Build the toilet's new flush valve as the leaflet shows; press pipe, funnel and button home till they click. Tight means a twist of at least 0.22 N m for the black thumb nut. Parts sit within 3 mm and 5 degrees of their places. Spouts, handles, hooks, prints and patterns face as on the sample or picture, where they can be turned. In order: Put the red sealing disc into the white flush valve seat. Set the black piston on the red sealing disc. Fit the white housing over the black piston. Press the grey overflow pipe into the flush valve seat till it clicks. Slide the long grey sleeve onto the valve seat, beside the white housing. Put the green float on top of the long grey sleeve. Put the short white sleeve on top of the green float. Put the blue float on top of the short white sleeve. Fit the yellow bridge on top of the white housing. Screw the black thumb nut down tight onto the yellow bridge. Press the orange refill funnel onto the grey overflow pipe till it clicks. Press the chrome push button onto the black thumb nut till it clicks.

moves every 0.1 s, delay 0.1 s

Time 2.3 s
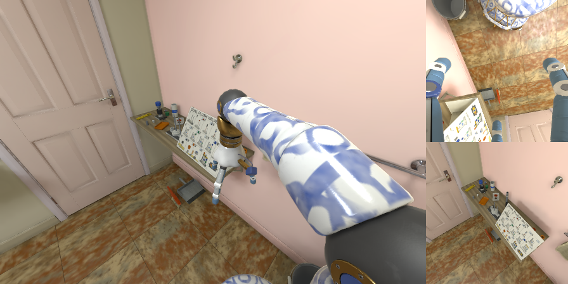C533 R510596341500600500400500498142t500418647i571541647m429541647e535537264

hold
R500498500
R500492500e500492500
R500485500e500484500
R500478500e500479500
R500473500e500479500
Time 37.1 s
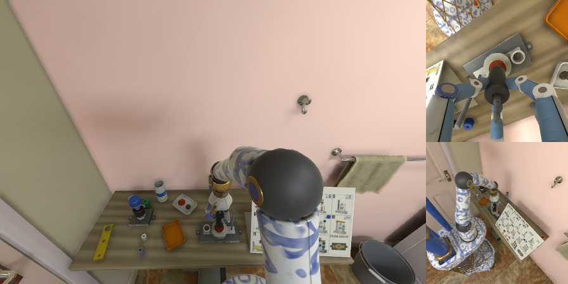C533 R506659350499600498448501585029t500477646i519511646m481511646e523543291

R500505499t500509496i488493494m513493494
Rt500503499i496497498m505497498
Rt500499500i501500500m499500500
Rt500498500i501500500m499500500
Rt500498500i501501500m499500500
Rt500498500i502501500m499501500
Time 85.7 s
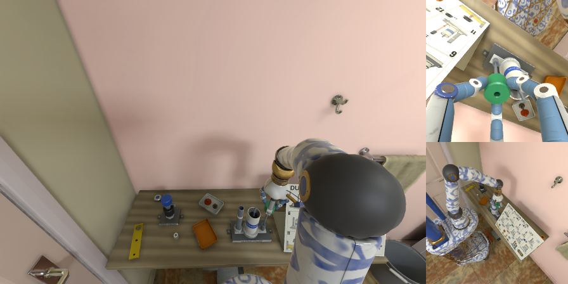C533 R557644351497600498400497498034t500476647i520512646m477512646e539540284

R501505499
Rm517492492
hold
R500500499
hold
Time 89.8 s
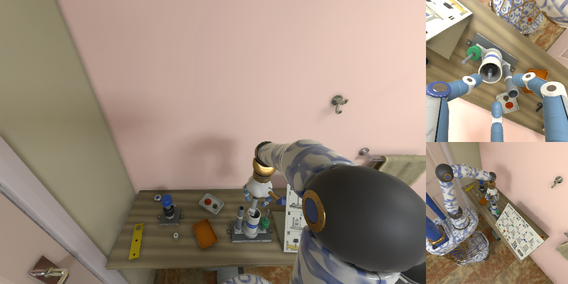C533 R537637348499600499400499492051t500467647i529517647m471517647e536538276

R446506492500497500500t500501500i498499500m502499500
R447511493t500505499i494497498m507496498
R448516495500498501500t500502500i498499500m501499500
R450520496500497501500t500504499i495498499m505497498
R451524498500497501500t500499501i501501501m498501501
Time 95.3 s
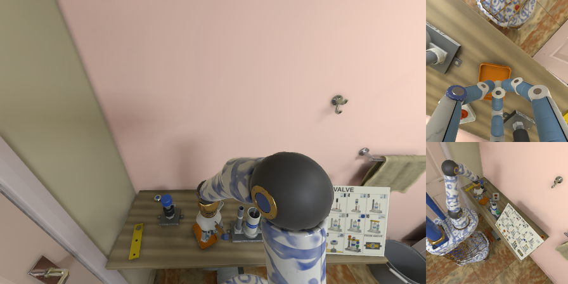C533 R497663334500600501401500487014t500487646i514509646m486509646e525541286

R545473493499504499500
R544471501499504499500
R543470508499504499500
R542471514499504499500
R541472519500503499500
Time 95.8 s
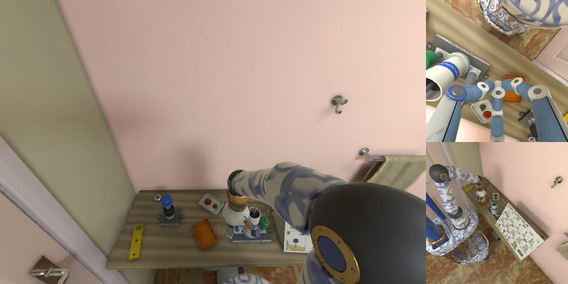C533 R520649332499600500400499494014t500487646i514509646m486509646e535537269

R541474524
R542478526
R543487526
R544495525
R540505520
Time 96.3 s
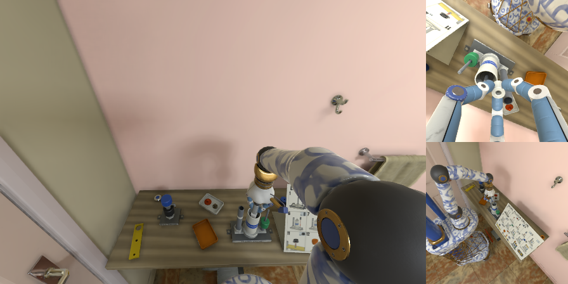C533 R542637344499600500400499497014t500487646i514509646m486509646e537537272

R534513515
R522515509500500499500
R513513504
R505508501
hold
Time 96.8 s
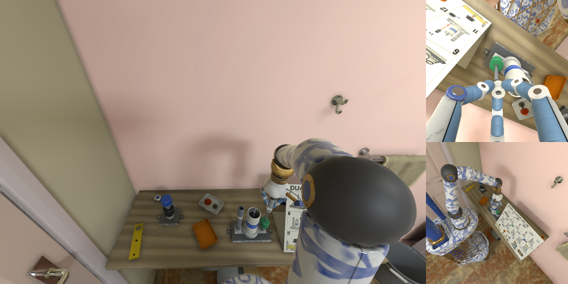C533 R557642351499600500400499497014t500487646i514509646m486509646e539539283

hold
hold
R500501500
R500503500499500500500
R500505500
R500505501
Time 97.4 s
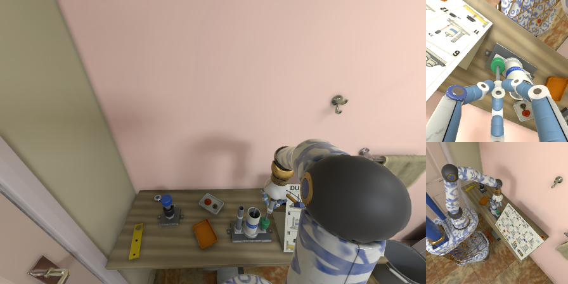C533 R557643351500600500400500497014t500487646i514509646m486509646e539540284

R500505500
R500505500i483491490
R500504500
R500504500
R500504500
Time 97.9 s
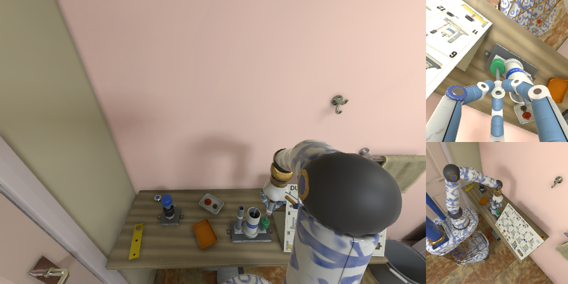C533 R557646351500600499400500497014t500487646i513509646m486509646e539540285

R500505500
hold
hold
hold
R500507500
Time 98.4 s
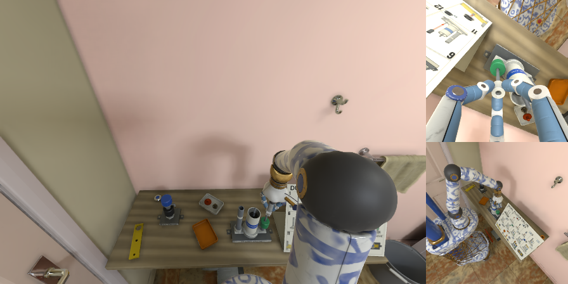C533 R557648351500600499400500497014t500487646i513509646m486509646e539541286

R500514500
R500520500
R500524500e497505515
R500526499
R500525499t500511494m517491490
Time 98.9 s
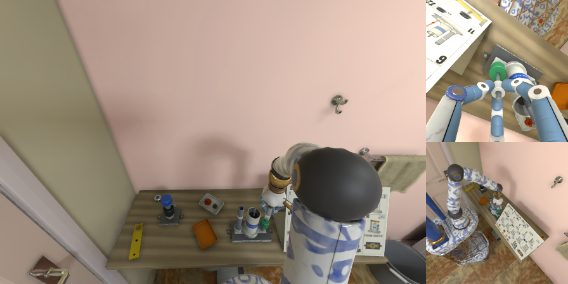C533 R557656351500600499400500497014t500487646i513509646m486509646e539542291

R500519499
R500514500
R500508500
R500504499t500509496i488493494m513494494
Rt500503499i496498498m504498498
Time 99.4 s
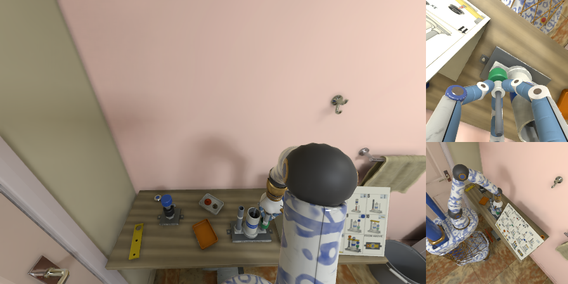C533 R557665351500600499400500497014t500487646i513509646m486509646e539545297

R500500500t500499500i501500500m499500500
R500500500t500499500i501501500m499500500
Rt500498500i501501500m499501500
Rt500498500i502501500m499501500
Rt500493500i505502500m496503500
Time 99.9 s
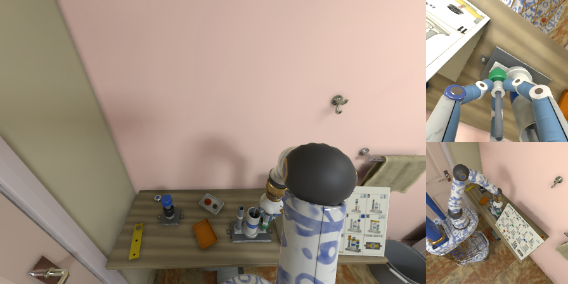C533 R557665351500600499400500497019t500485647i515510647m483510647e539545298

Rt500491500i506503500m494504500
Ri504502500m495502500
Rm498501500
Ri501500500
hold
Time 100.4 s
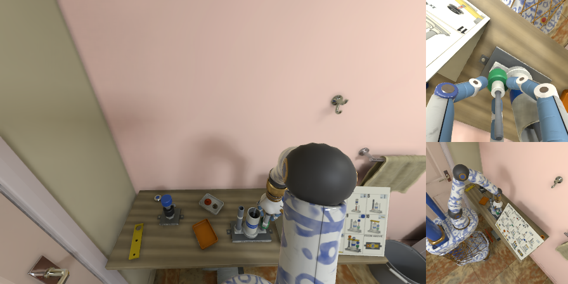C533 R557665351500600499400500497034t500475647i521513646m478513647e539545298

hold
R500491500t500495500i505502500m496502500
R499480501t500489500i510505500m491505500
R498466503t500489500i510505500m491505500
R497457507500501500500
R495455516500507500500i503502500
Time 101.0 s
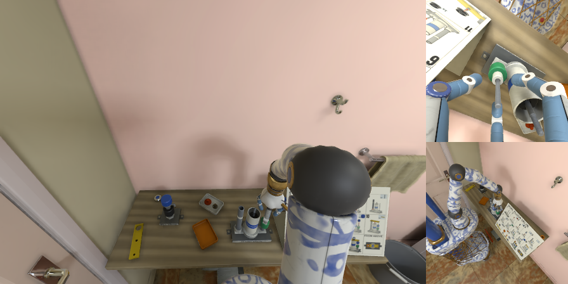C533 R556655352500600500400500497053t500465647i530517647m470517647e538543292

R493459525500514500500
R493474538499521500500
R496489547500526500500
R503506551500529500500
R510516550501531500500
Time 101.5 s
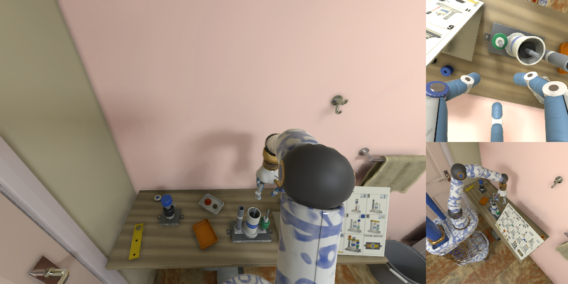C533 R554641369500600499404500529057t500463647i532518647m469518647e537544296

R519523545501533500500
R527526539501534500500
R536527530501534500500
R544527521502533499500
R548526512502532499500e514526524
